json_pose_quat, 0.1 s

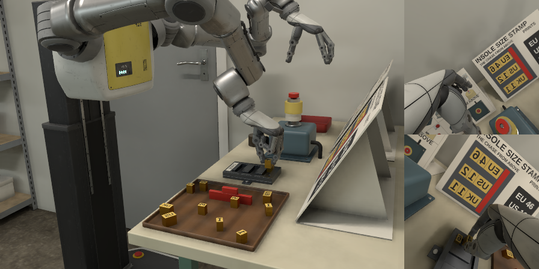R 554 32 54, 0 -1 -100, 100 0 0, 4, tips 16 37 134, 17 66 136, 7 49 68, -11 47 60. L 592 284 304, 0 0 -100, -100 0 0, 104, tips 9 10 133, 25 -112 135, 6 -113 135, -11 -113 131. Base. Camera 902 -974 435, -46 84 -28, 88 47 -4
{"right": {"position": [0.554, 0.032, 0.054], "rotation": [0.002, 0.709, 0.706, -0.002], "gripper": 0.004, "thumb": [0.016, 0.037, 0.134], "index": [0.017, 0.066, 0.136], "middle": [0.007, 0.049, 0.068], "ring": [-0.011, 0.047, 0.060]}, "left": {"position": [0.592, 0.284, 0.304], "rotation": [0.002, 0.708, -0.707, 0.000], "gripper": 0.104, "thumb": [0.009, 0.010, 0.133], "index": [0.025, -0.112, 0.135], "middle": [0.006, -0.113, 0.135], "ring": [-0.011, -0.113, 0.131]}, "base": [0.000, 0.000, 0.000]}

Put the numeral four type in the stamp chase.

{"right": {"position": [0.555, 0.032, 0.050], "rotation": [0.002, 0.709, 0.705, 0.000], "gripper": 0.000, "thumb": [0.017, 0.051, 0.130], "index": [0.019, 0.052, 0.131], "ring": [-0.011, 0.046, 0.060]}, "left": {"rotation": [0.001, 0.708, -0.707, 0.000]}}
